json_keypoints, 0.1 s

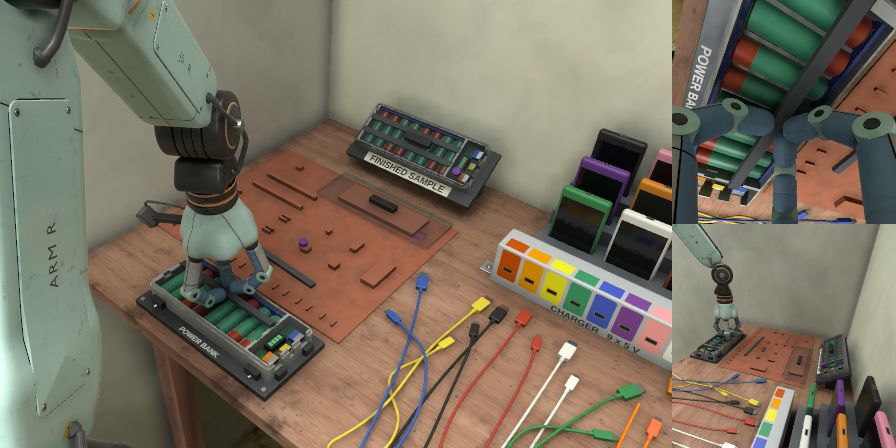R 336 -118 33, 1 -6 -100, 67 -74 5, 6, tips 0 -17 133, 6 5 132, -7 5 133. Camera -254 -161 608, 78 -12 -62, -13 -99 4
{"arm": {"points": [335.7, -110.8, 152.8, 327.6, -108.1, 32.4, 345.0, -127.3, 33.6], "thumb": [0.0, -16.7, 132.7], "index": [5.7, 5.1, 132.2], "middle": [-6.9, 5.0, 132.7]}}

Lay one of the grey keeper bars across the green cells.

{"arm": {"points": [337.3, -111.1, 151.7, 330.9, -110.8, 31.5, 344.4, -125.5, 32.4], "thumb": [0.0, -12.2, 131.0], "index": [2.8, 1.8, 129.6], "middle": [-3.3, 1.8, 129.8]}}
